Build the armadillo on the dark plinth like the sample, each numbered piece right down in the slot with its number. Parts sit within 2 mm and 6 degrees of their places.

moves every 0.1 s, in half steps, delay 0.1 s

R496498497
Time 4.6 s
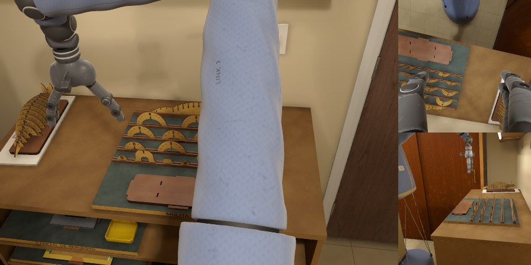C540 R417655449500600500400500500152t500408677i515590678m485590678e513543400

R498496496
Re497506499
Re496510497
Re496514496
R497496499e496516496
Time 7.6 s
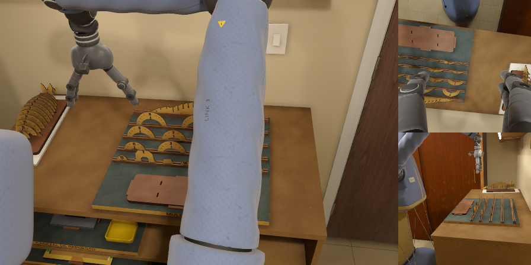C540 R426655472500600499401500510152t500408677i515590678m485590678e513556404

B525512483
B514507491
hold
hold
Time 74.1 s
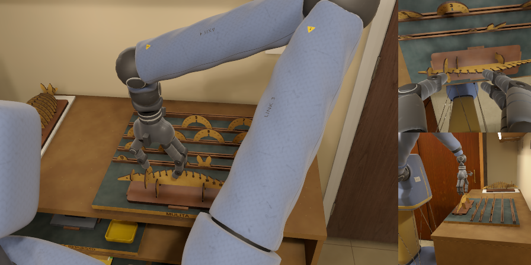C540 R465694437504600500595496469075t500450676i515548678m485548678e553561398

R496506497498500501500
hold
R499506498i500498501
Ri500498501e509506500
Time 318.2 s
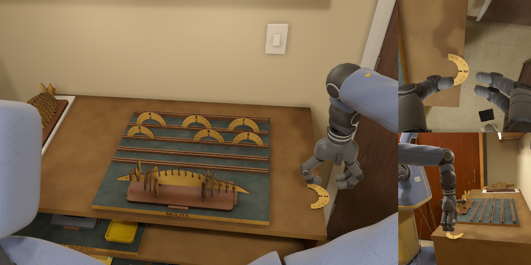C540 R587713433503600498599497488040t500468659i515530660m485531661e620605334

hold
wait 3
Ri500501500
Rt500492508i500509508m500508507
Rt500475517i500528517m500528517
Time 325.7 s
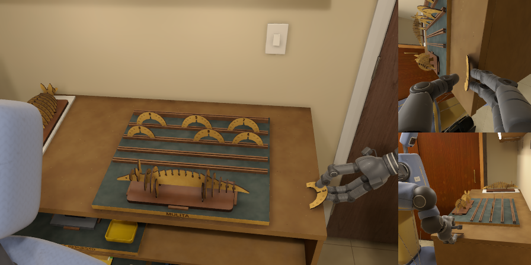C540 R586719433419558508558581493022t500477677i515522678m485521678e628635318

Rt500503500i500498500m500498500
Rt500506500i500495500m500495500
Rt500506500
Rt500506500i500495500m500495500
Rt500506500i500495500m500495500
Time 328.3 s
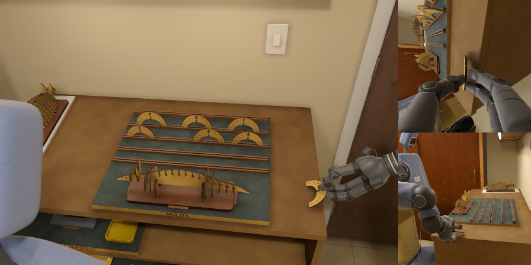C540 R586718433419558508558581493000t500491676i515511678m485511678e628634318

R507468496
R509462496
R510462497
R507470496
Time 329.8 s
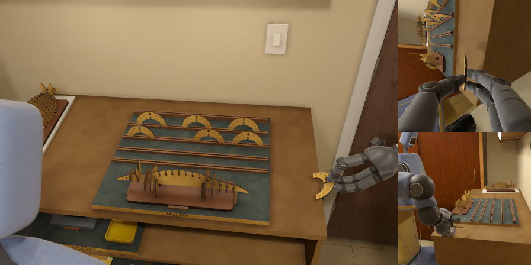C540 R589708433420560508559580492000t500491676i515511678m485511678e628632317

R441448507495502440500e495456507
R430436508495502427500e488436530
R428436509494502425500e479418562
R437446509492500435500e471408577
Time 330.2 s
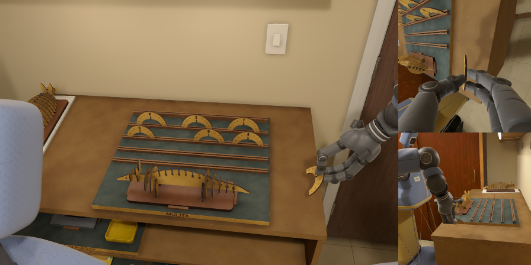C540 R579700434450586506586551489000t500491676i515511678m485511678e627623319

R448456508493500445500e462396577
R455464505495500455500e454392570
R465470502496500466500e459408552
R478480500496500479500e469438536
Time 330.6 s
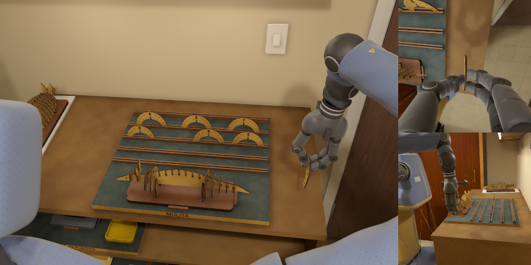C540 R569691436490600502599510487000t500491676i515511678m485511678e619601334

R486488498497500490500e480462519
R486492498e487474506
R472490498e486472507
R453486499e485472514
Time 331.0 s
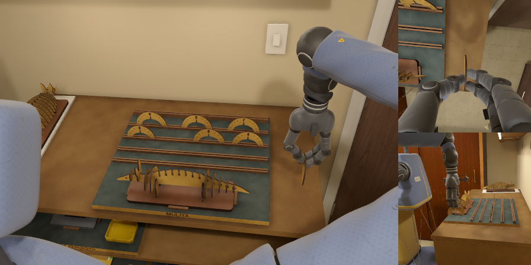C540 R566688436501600500599499487000t500491676i515511678m485511678e613590339

R427484501e479472529
R405484503501500497500e472472543
R387486503e462466555
R373486501e455464563
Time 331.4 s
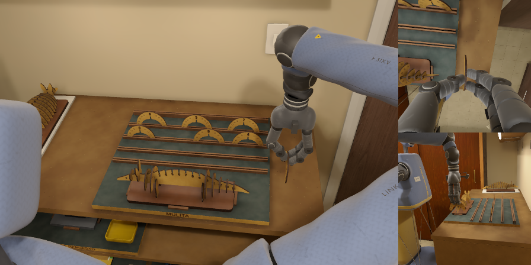C540 R552686437502600500599498487000t500491676i515511678m485511678e608582346

R364488501500502500500e447462569
R362488502500502500500t500526485m500476488e441462574
R362492502500500500500e436466577
R362496502500500500500e430470580
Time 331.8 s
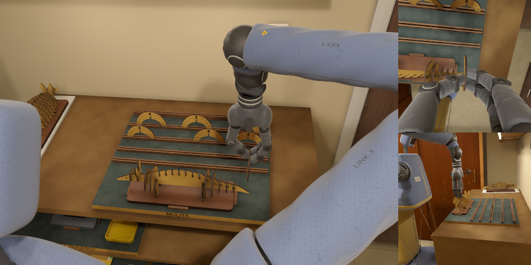C540 R524683438504600501599496486000t500491676i515511678m485511678e595572361

R364500501500500500500e424474581
R362504502500500500500e419480583
R363508504e414484583
R369512503500500500500e414490579
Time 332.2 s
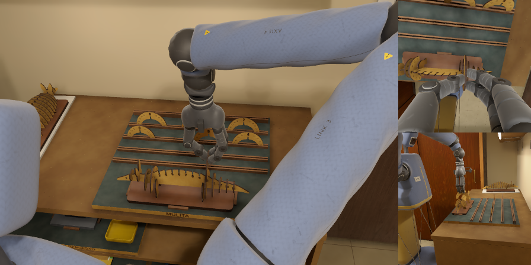C540 R495684438506600501599494486000t500491676i515511678m485511677e576564380

R382514501e420496572
R400516501e429504560
R425514502501502502500
R448514499
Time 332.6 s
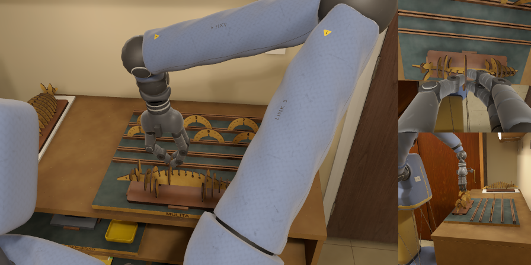C540 R470687439507600501599493486000t500491676i515511678m485511677e557561395

R470510499
R485506501
hold
hold
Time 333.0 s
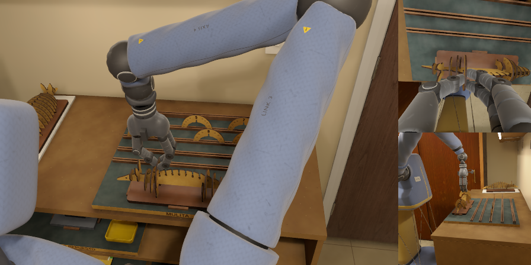C540 R462690439507600501599494485000t500491676i515511678m485511677e551563400

hold
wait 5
R496498497499500498500
Ri500476488
R497500499
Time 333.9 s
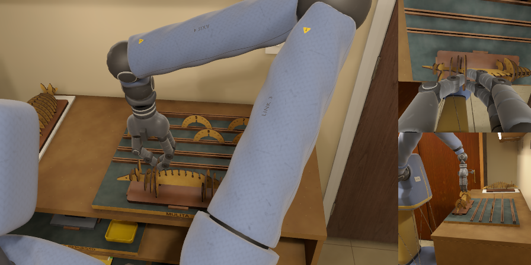C540 R462690439507600500599494485000t500491676i515511678m485511677e551563401

R497502499
R497506499
R497508499
R499508498
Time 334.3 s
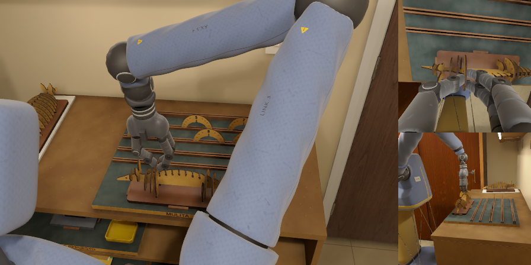C540 R462691440507600500599493485000t500491676i515511677m485511677e550563402

R499508498
R497508499
R497508499
R496508497
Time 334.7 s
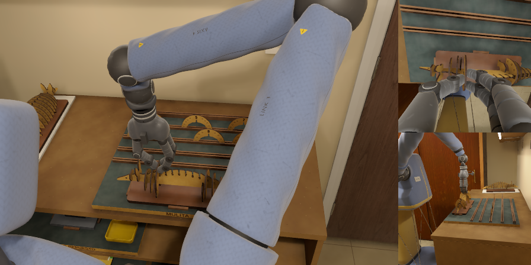C540 R462694440507600500599493486000t500491676i515511677m485511677e550565403

R496510497
R497512499
R499510498
R498508496
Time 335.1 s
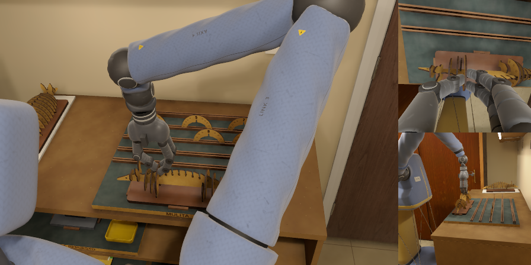C540 R462695440507600500599493486000t500491676i515511677m485511677e550566404

hold
hold
hold
R497498499t500517492i500484493m500484493
R497496499t500504499i500496499m500496499
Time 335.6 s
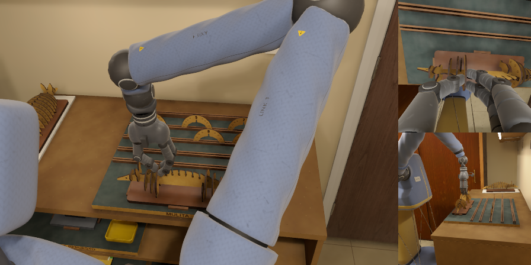C540 R462696439507600500599493486000t500491676i515511677m485511677e550566404

R497492499t500499500i500501500m500501500
R496486497t500498500i500502500m500502500
R496476497t500497499i500503499m500503499
R496470497t500497499i500503499m500503499e500482487
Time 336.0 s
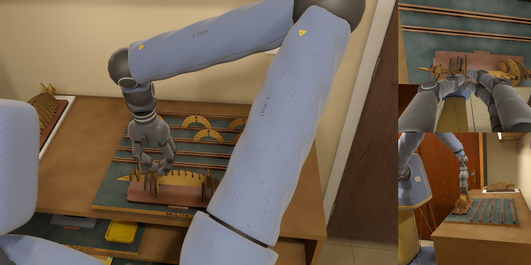C540 R462695440507600500599493486003t500488677i515514678m485514678e550566404

R499474498499500498500t500496500i500502500m500502500
R499480498t500496500
hold
R497496499t500498500
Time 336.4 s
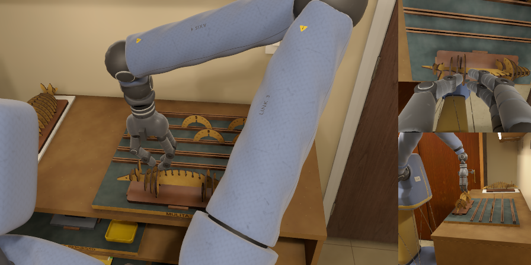C540 R462690439507600500599493486009t500484676i515516678m485516678e550562401

hold
hold
R506498495t500495500i500505500m500505500
R517498494t500486500i500513500m500513500
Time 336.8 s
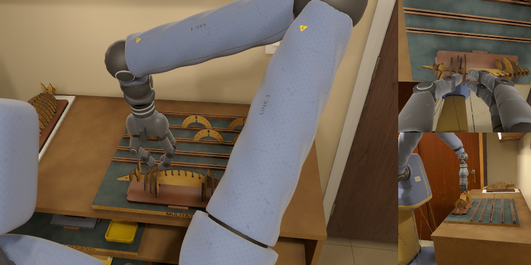C540 R462690440507600500599493486011t500483676i515516678m485516678e550562401

R532496493501502502500t500479500i500521500m500521500
R543496492t500475500i500525500m500525500
R545496491t500480500i500521500m500521500
R538498492498500501500
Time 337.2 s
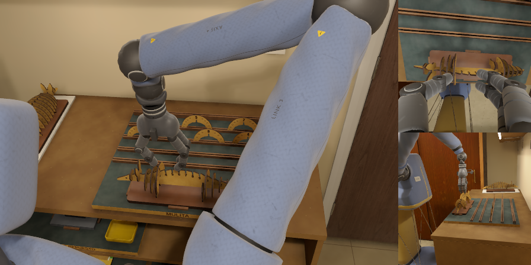C540 R470690438506600500599494485059t500458676i515539678m485539678e557563397

R522498496
R507496496
R499496498
Re503498496
